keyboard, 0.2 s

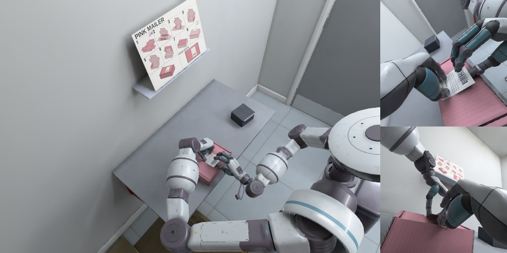R 95 1249 657, -70 40 59, -14 -89 44, 28, tips 22 31 154, 30 79 154, 6 79 155. L 31 1267 712, 0 100 -1, -65 -1 -76, 28, tips 21 -34 153, 30 -83 155, 6 -83 154. Base. Camera 2212, -4 81 59, 100 5 0

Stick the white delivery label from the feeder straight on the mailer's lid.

R> d8 r2 s7 z4 thumb 0 -1 0 index 0 1 0 middle 0 1 0 L> x1
